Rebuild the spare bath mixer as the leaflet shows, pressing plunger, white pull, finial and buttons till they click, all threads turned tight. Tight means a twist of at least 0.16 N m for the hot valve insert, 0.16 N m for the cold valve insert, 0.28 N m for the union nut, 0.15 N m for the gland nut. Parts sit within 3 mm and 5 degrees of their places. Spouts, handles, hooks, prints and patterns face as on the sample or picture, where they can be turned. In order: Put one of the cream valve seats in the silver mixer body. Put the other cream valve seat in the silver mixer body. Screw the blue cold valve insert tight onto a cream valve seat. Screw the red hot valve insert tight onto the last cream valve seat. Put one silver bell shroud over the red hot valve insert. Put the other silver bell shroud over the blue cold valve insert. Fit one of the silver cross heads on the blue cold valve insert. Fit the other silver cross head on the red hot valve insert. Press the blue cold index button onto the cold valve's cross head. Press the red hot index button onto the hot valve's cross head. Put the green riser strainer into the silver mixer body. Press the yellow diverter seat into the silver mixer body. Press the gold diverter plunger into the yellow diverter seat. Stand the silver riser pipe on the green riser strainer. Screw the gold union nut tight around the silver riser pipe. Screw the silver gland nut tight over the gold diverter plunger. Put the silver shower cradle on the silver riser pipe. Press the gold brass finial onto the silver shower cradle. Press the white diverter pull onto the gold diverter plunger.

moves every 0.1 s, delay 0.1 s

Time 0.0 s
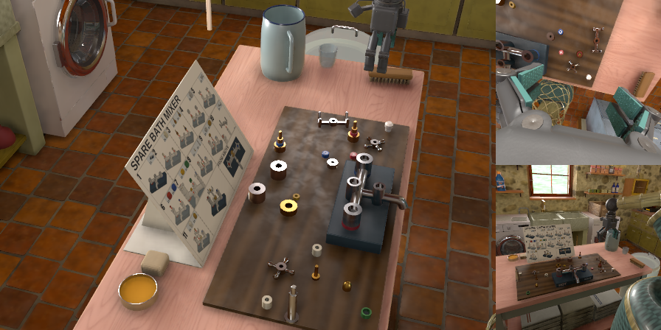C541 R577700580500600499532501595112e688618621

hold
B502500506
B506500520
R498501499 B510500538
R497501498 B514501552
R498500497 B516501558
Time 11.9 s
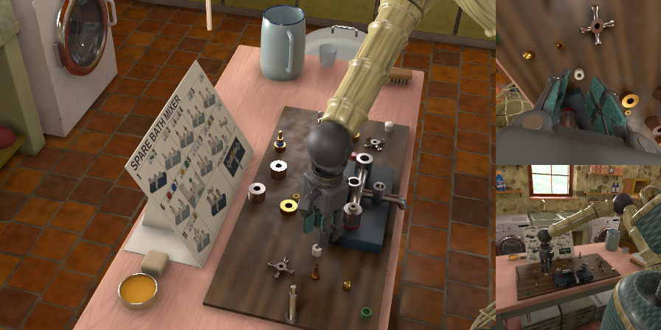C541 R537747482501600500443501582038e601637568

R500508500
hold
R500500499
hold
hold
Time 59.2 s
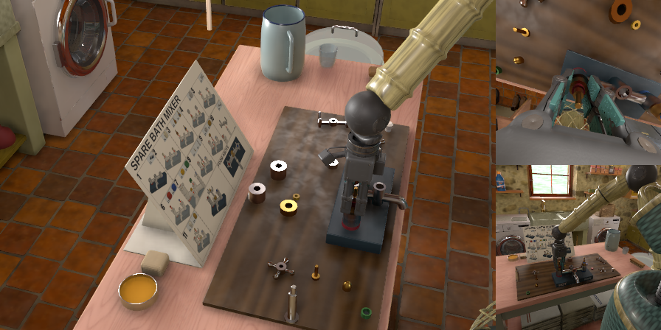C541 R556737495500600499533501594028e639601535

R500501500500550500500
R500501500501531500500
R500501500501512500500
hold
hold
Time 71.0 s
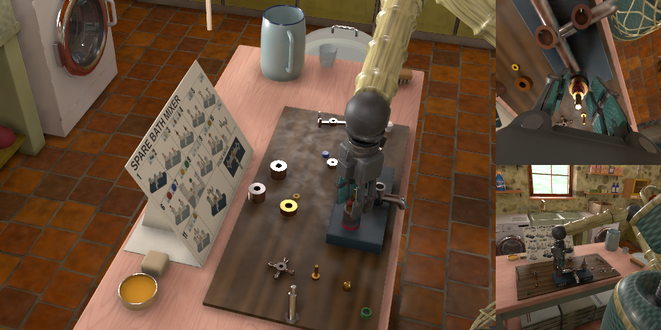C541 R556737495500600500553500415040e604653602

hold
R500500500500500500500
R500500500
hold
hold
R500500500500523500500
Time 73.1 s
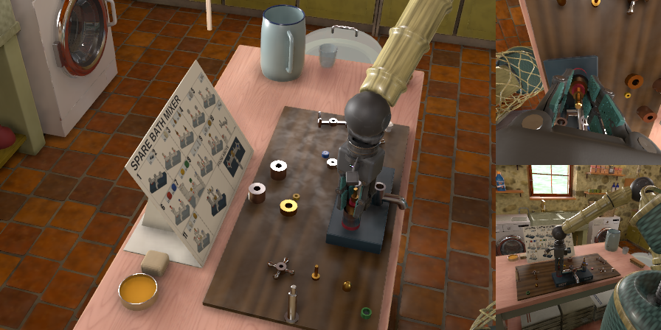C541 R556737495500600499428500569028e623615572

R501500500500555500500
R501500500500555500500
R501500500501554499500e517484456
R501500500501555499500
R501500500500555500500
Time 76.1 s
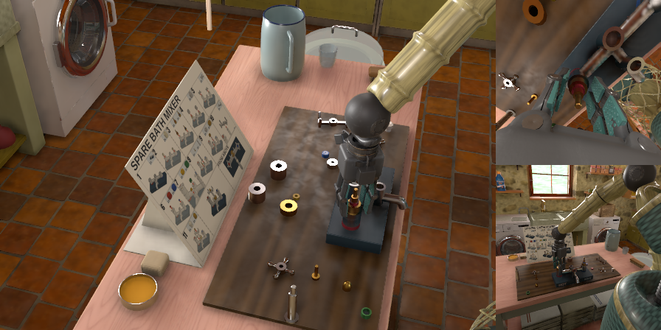C541 R556737495499600500597501524040e640601530

R501500499500453499500
R500500500500464500500e488507534
R500500500499483500500
hold
hold
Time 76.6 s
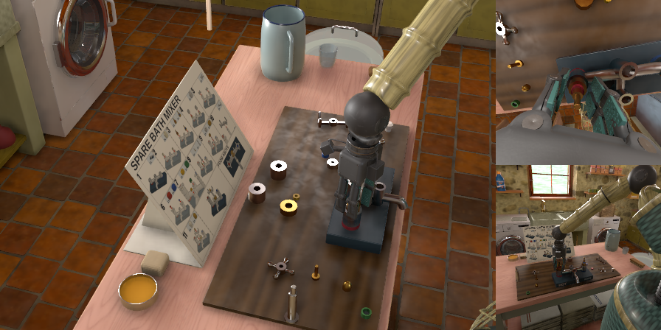C541 R556737495500600499567501574040e634604548

R500500500501501500460
hold
R500500500500500500500
hold
hold
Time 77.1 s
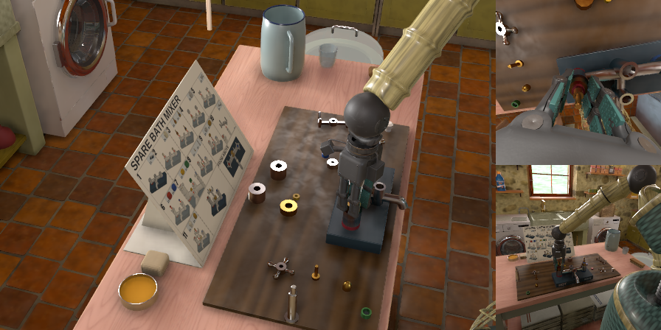C541 R556737495500600500567500574028e634604547

hold
R501500500500504500500
R500500500500508500500
R500500500500510500500
R500500500500510500500
R500500500500497500500
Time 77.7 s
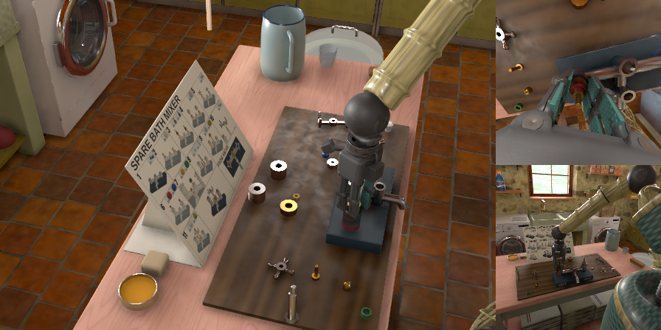C541 R556737495500600500573500569028e634604545

hold
hold
hold
hold
R500500500500506500500
R500500500500512500500
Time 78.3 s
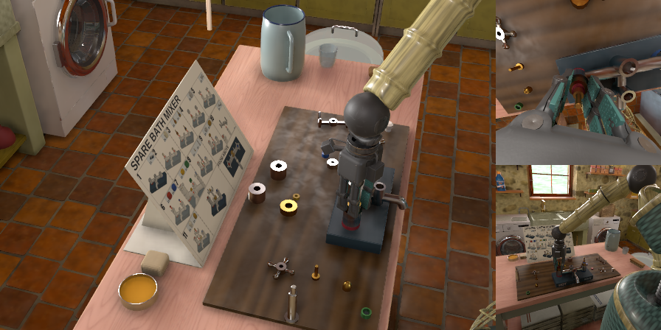C541 R556737495500600500571500570028e634604546

R500500500500514500500
R500500500500512500500
R500500500500509500500
R500500500500506500512
hold
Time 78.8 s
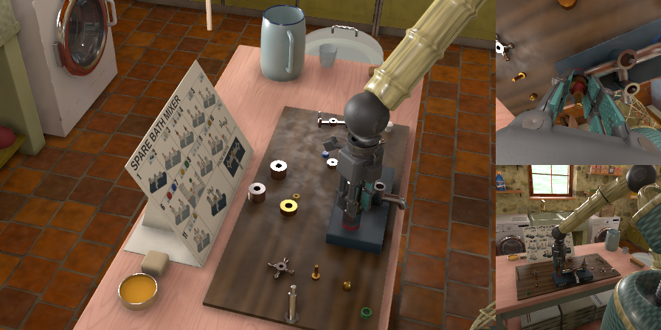C541 R556737495500600499582500557028e636603541

hold
hold
hold
hold
R500490500e505497504
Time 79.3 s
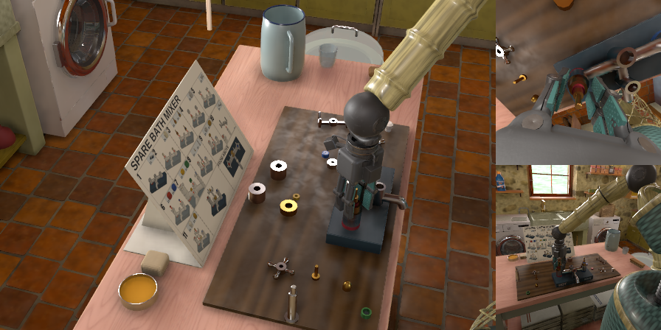C541 R556737495500600499584500554040e636603541

R500479500e510494507
R500468500500498501500e514492509
R497462502500497500500e515492512
R487462507500496500500e508496515
R476467514500495500500e499501516
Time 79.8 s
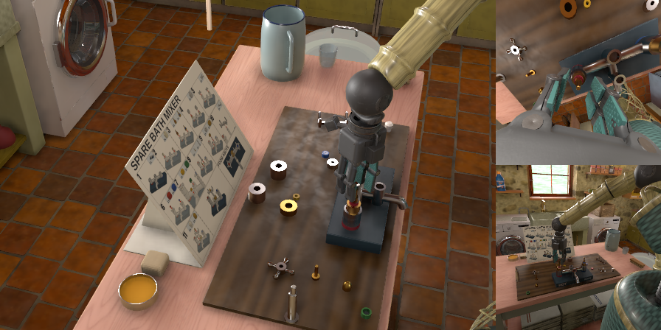C541 R555723495500600499582500557040e642600545

R465480520500495500500e486508517
R460495524501495500500e475515515
R458508525501495500500
R458515524500495500519
R460519523500495500500
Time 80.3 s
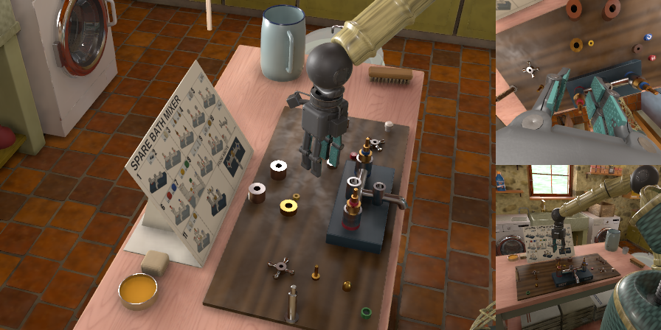C541 R535718507500600500577500564040e634605553

R461523522500495501500
R463526521500495501500e469526511
R465528521500495501500e469527511
R466532520500494501500e470529509
R469534517501495501500e471529507
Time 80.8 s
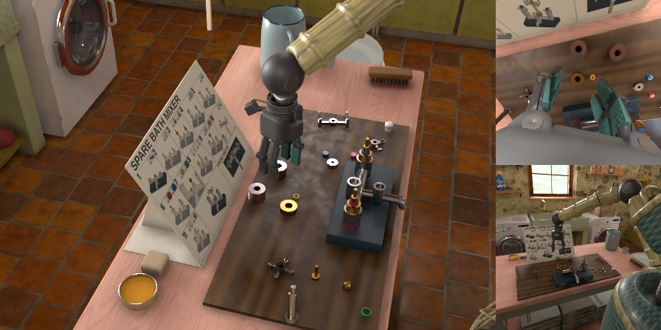C541 R515731519500600499570500571059e616618559

R475535514501495501500e475527505
R482532510500496501500
R490526506500497501500
R495518502
R499508500500499501500
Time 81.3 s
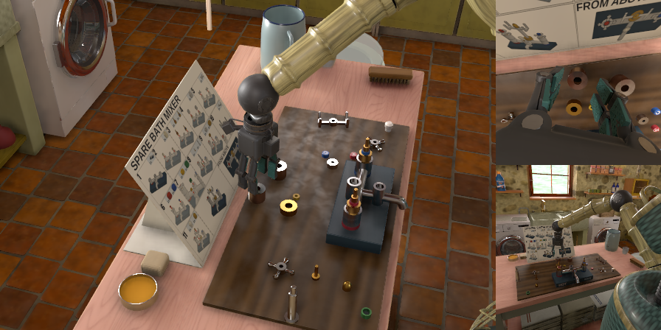C541 R504747525500600500565500576059e604632561

hold
R500500500
R500500500
R500502499
R501508499
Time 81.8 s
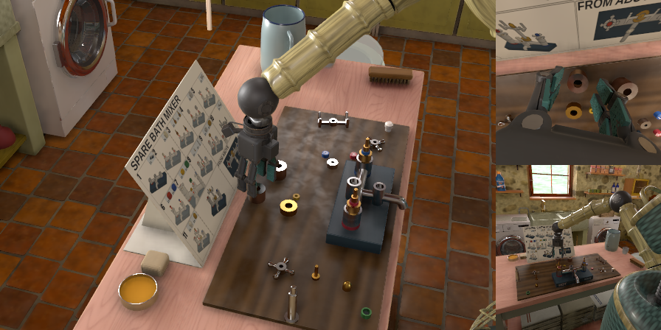C541 R504749525499600500564500577059e603632561

R501515499
R500517500
R499514500
R500508500
hold
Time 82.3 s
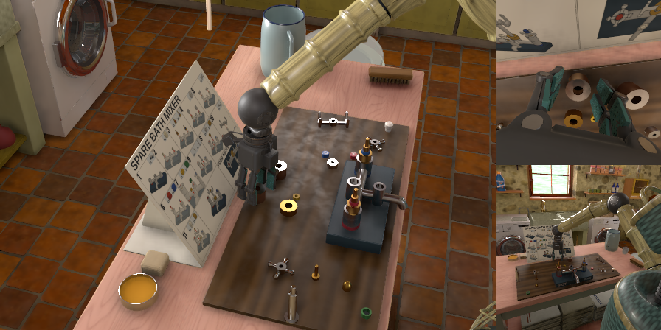C541 R504756525500600500564500577059e601635560

hold
R500500500500500500460
R500500500500500500460
R500500499500500500460
R501500499500500500460
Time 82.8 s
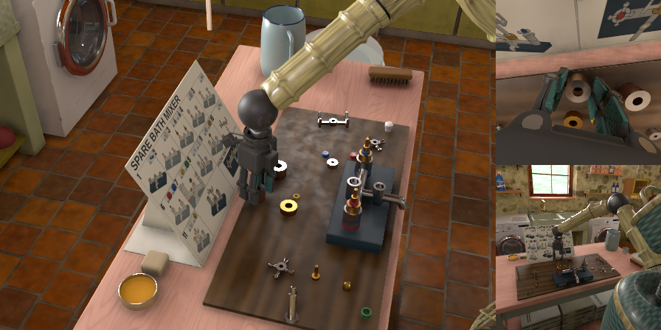C541 R504756525500600500564500577037e601635560

R501500500500500500490
R500500500500500499490
R500500500500500499490
hold
hold
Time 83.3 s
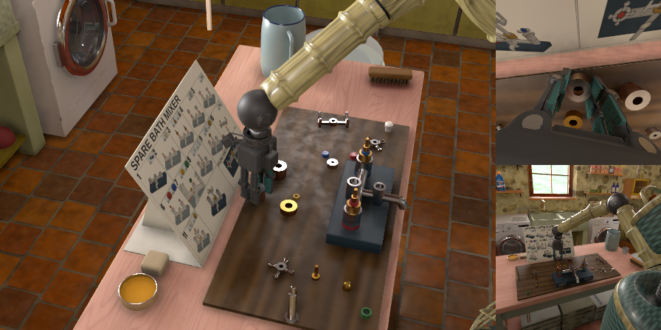C541 R504756525500600500564500577037e601636560

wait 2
R501490499e503496504
R503479498500499500500
R508467496500497500500
R513460492500497500500
R519455489500497500500
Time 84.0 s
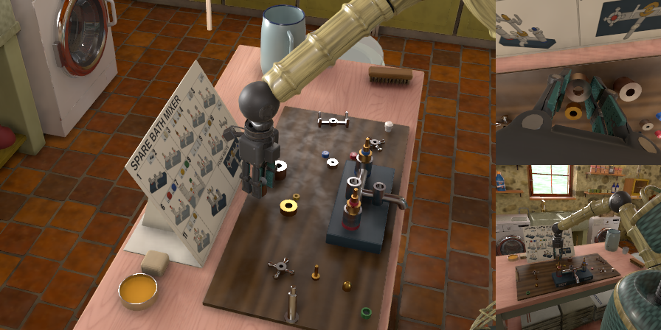C541 R506749524500600500563500578037e604632561

R524455486500496500500e526473502
R528457484500496500500e527474502
R530460482500496500500e528475500
R532463480500496499500
R535465479500496499500
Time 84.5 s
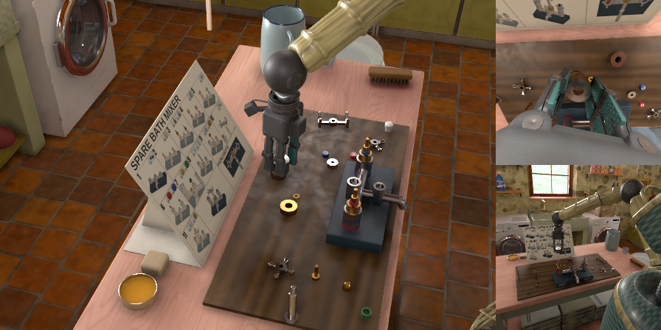C541 R518726516499600500557501582037e619617562

R537469478500497499500
R539471477500497499500e530479498
R541476475500496499500e529481499
R542483475500496500500e528482497
R542497475500496500500
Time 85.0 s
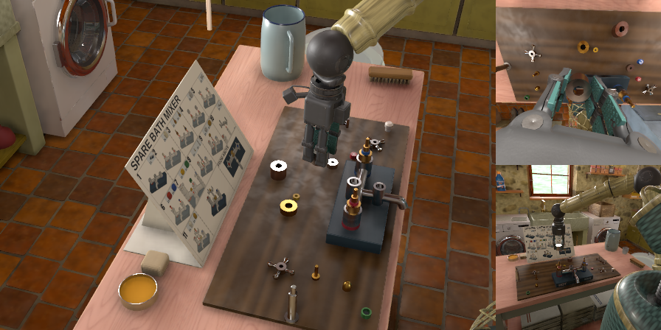C541 R539709505500600500551500586037e635605560

R540510476500496499500
R526523484500497499500
R513532492499497499500
R504533498e486508500
R501527500500499500500e487507499
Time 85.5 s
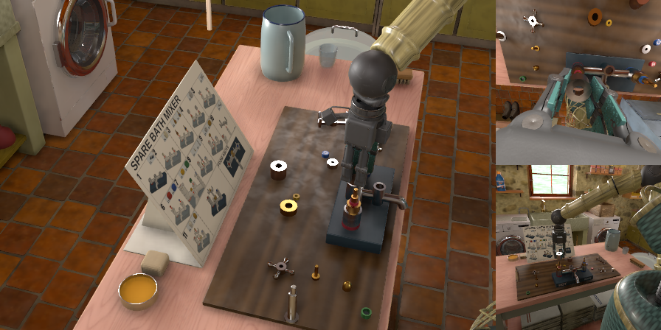C541 R556716495500600500546500589037e641601556

R500521500
R501517499
R500510500
hold
hold
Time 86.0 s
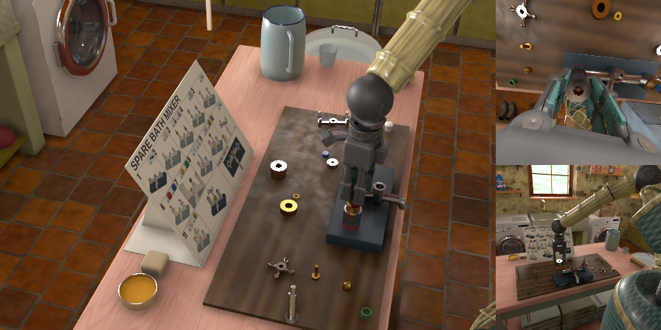C541 R556728495500600500545500589037e636603555

hold
hold
R500500499
R500501499
R500503499
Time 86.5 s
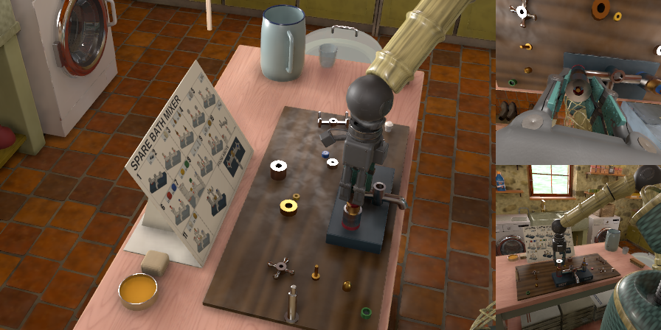C541 R556728495500600500545500589037e636603555

R500505500
R501506500
R501505500
R500505500
R500505500
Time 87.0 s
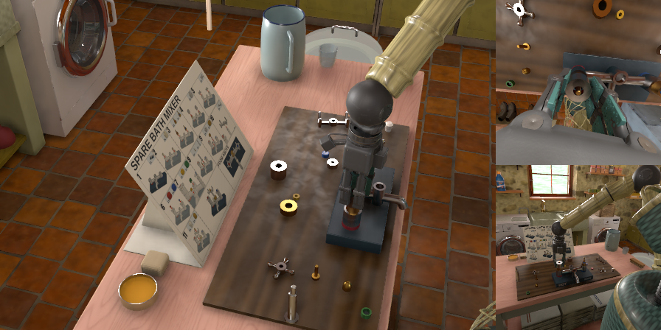C541 R556730495500600500545500589037e635604554

R500505500
R500505500
R500505500
R500505500
R500505500
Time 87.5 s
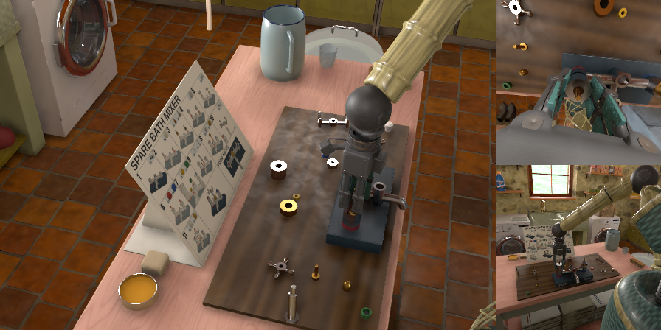C541 R556734495500600500545500589037e634605553

R500505500
R500505500
R500503500
hold
hold
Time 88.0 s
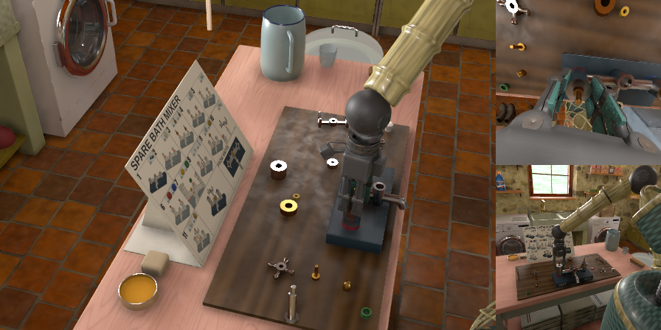C541 R556736495499600500545500589037e633605552

R500501500500500499515
R500500500
hold
hold
R501499499
hold
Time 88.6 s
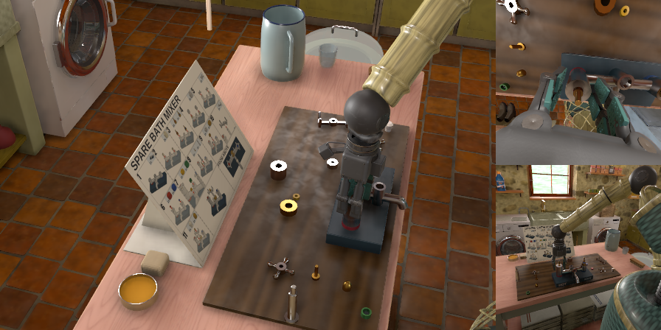C541 R556736495500600500545500589052e632605553

hold
hold
R500489501500499500500
R499477502e509496511
R496465506500498501500
R491461512500497500500
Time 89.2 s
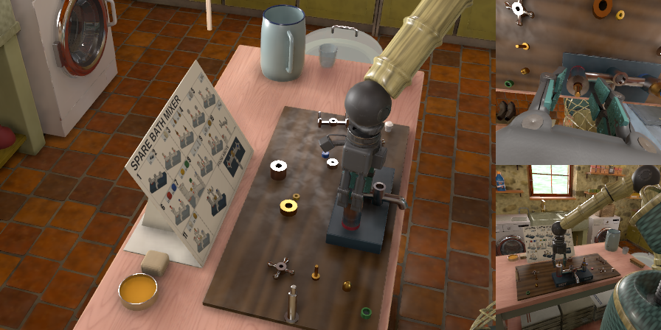C541 R555729495500600500544500590052e634604555

R482464522500496500500
R474474533500496500500
R470490541500496500500e490511530
R468505544500497500508
R467516543500497500500
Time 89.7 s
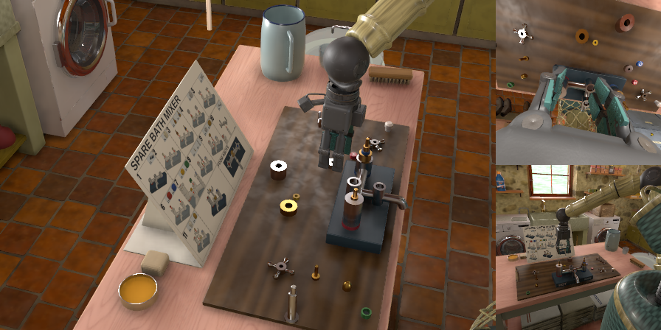C541 R543716511500600499537501593052e636605567

R469522540500496500500
R471527538501496500500
R472531537501497500500e477524519
R473535535500497501500
R475537533500496501500
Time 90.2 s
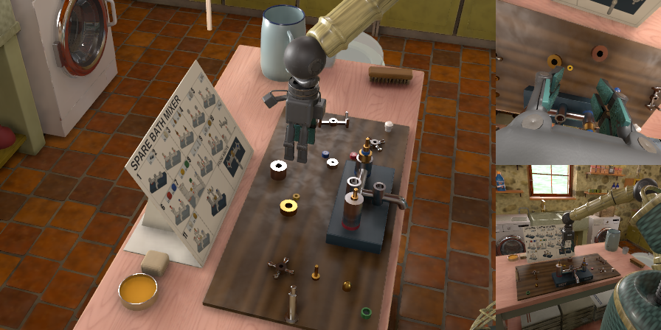C541 R527730533501600499532500595060e625616579

R479536528
R483533521501497501500
R490527513
R495519507
R499510502
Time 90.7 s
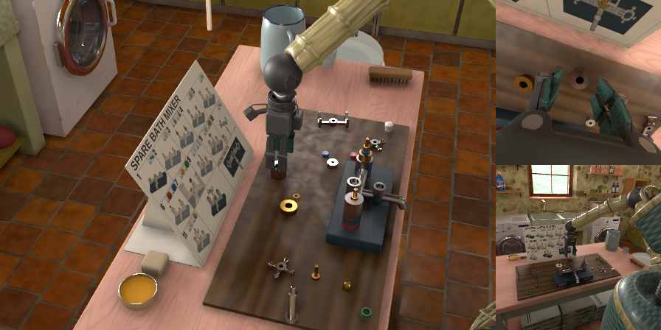C541 R518747545500600500527500596060e614628584

R500503499500499500500e498503503
Re500502504
hold
R500501500
R500508500
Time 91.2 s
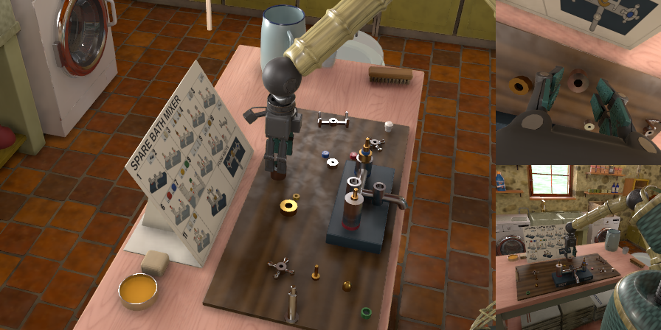C541 R518749545500600500526500597060e613630585

R500516500
R500517500
R500513500
R500507499
R500503499
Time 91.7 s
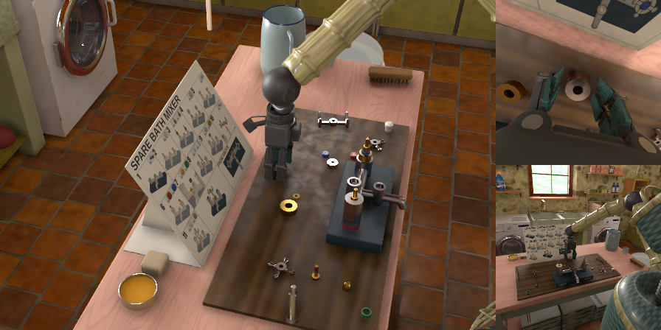C541 R518756545500600500526500597060e611632585

hold
R501500500500500500460
R501500500500500500460
R500500500500500500460
R500500500500500500462
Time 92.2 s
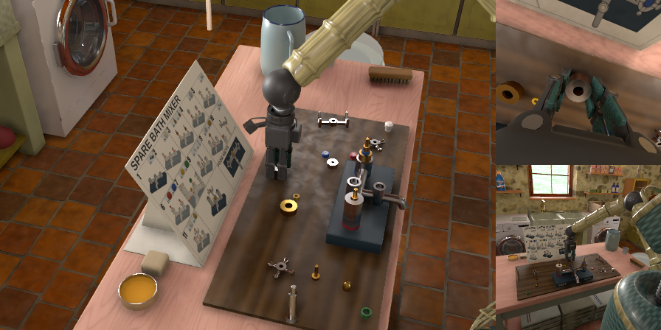C541 R518756545500600500526500597038e610632585

hold
hold
R501489499
R503477499500499500500e510491504
R508464498500497500500e518485507
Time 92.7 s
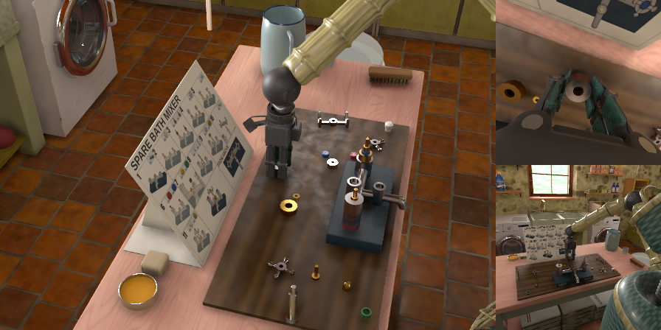C541 R518753545500600500526500597037e611632584

R514457498500497500500e524480507
R521454496500497500500e529476507
R527453495500496500500e533475507
R532453494500495500500e536475508
R536455494500496499500e537476509
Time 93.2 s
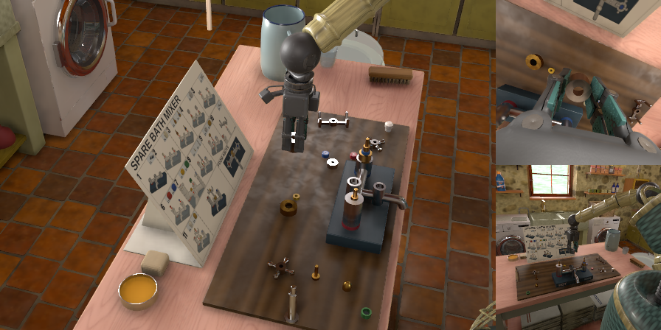C541 R528730544499600499519501598037e625620588

R539460494500496499500e538478509
R542463493500496499500e539480510
R545467493500496499500e540482510
R548473492500496499500e540484510
R550488491500496499500e537488511
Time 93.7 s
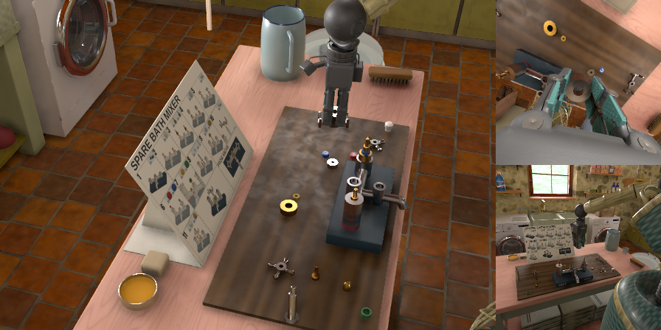C541 R550710540499600499512501599037e646608594

R548503492500496499500e530491510
R533520495500496499500e513497506
R518532497500497499500e497503503
R506534499500498499500e488506501
R501529499e487505499
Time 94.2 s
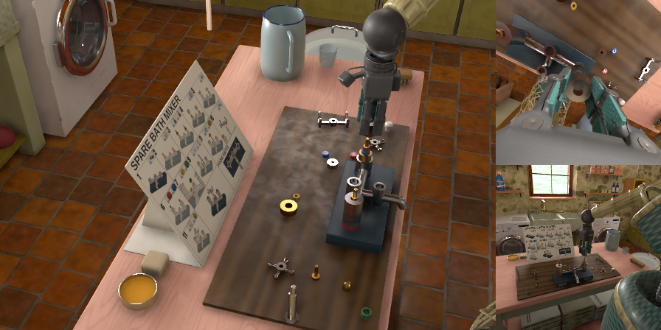C541 R568718537500600499505501600037e657605598

R501522499500499500500e488504498
R501518499e491503498
R500511500e495502499
Re499501500
hold
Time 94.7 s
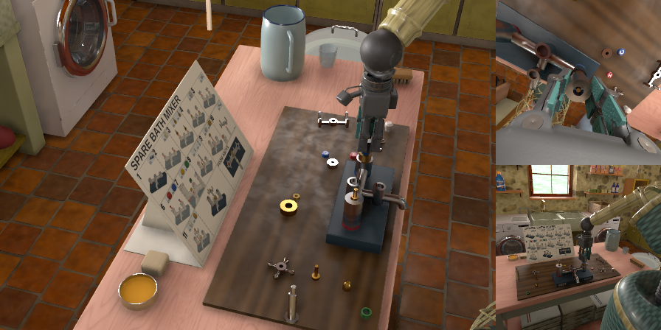C541 R568728537500600499504501600037e652607597

hold
hold
R500500500
R500501500
R500503499
R500505499
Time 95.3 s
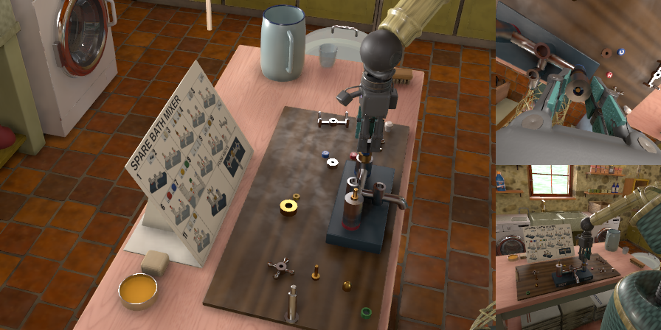C541 R568728537500600499504501600037e652607597

R500506500
R500505500
R500505499
R500505499
R500505500
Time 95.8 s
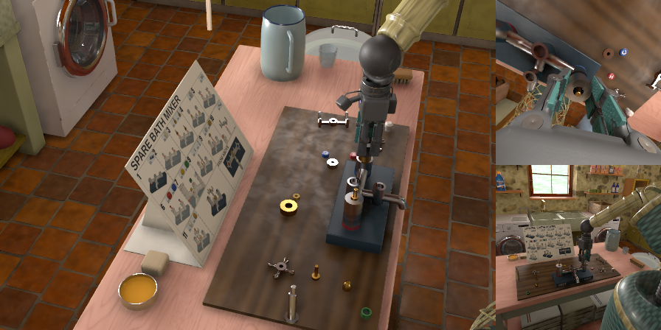C541 R568731537500600499504501600037e650608596

R500505500
R501505500
R500505499
R500505499
R500508499
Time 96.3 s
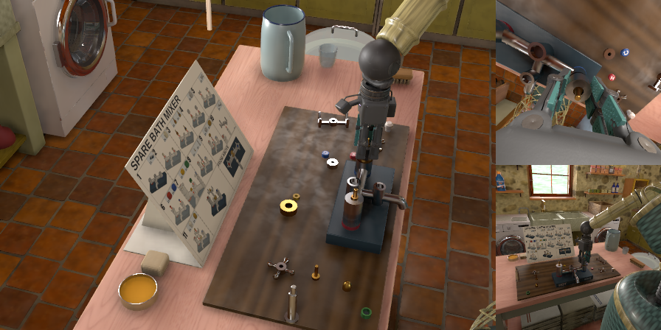C541 R568733537500600499504501600037e649608596

R500500500
hold
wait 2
R500499499
hold
R500500499
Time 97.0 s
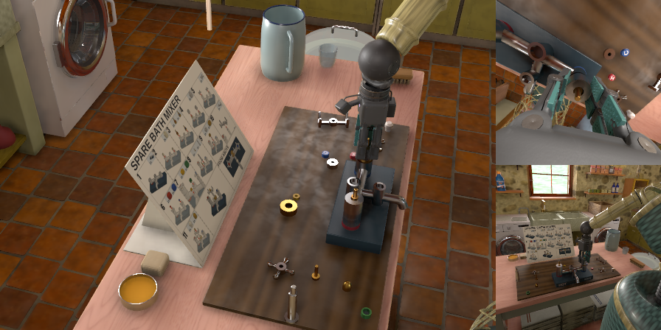C541 R568734537500600499504501600037e649608595

hold
R501501499
R501501498
R501500498
R502499499
R502499500
R502499502
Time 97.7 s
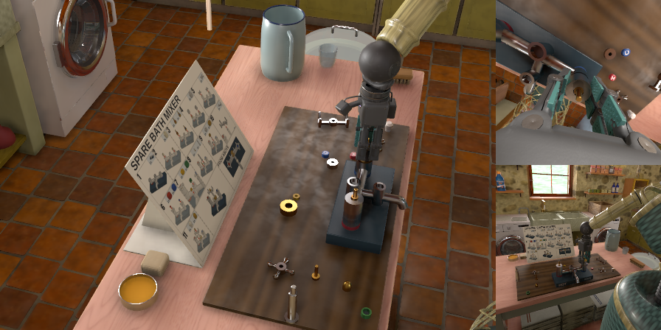C541 R568734537500600500504500600037e649608595

R500499502
R499499502
R498499501
R497499500
R497499499
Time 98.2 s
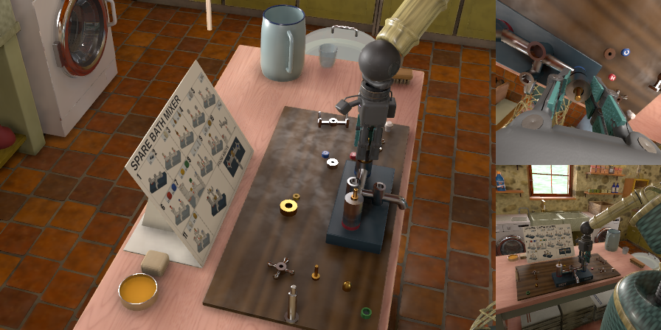C541 R568734537500600499504501600037e649608595

R498500498
R499500497
R501500497
R501499498
R501499500
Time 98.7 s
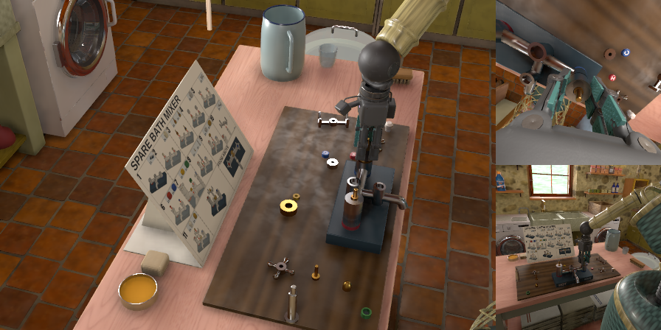C541 R568734537500600500504500600037e649608594

R500501501
R500503501
R500505500
R501505500
R501503500
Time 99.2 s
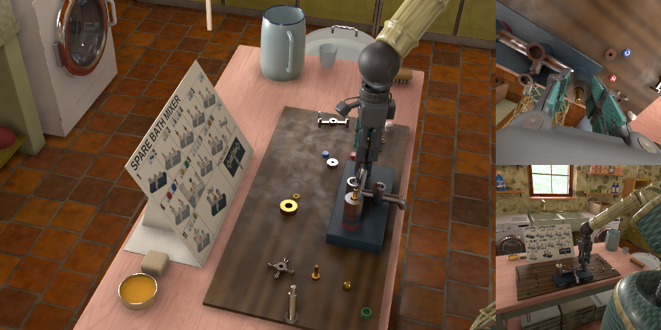C541 R568735537500600499504501600037e648608594

R500501500
hold
hold
R500500500500500500515
hold
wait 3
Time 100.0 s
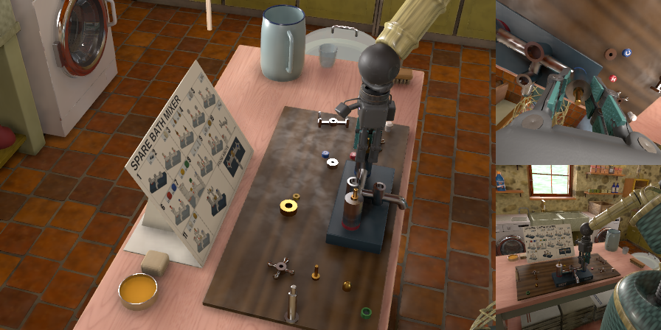C541 R568736537500600500504500600037e648608594

hold
hold
hold
R500489500500501500500e506499504
R501477501500503500500e513496506
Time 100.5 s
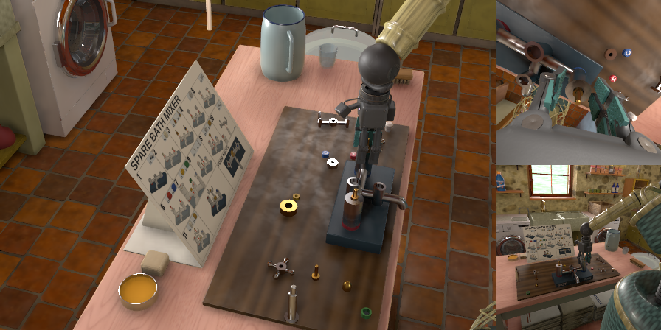C541 R568736537500600500504500600052e648608594

R503464504500504500500e522492506
R504458508500505500500e528491507
R508461520500506500500e534494515
R513472534500506500515e535498522
R516495542500506500500e530502524
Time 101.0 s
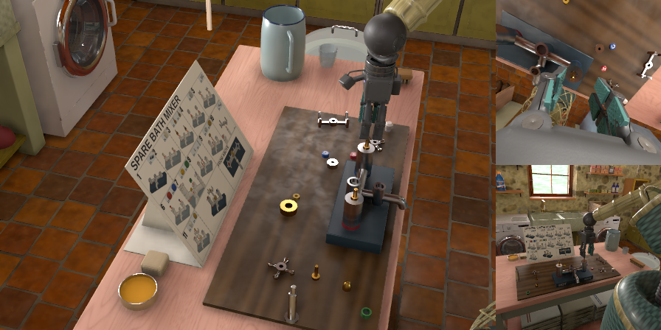C541 R570718542500600499512501599052e660605599

R517518543500506500500e520506522
R515534539501507499500e510508519
R513541535501507499500e502508515
R512546530501506500500e495508510
R510547525501506500500e490507506
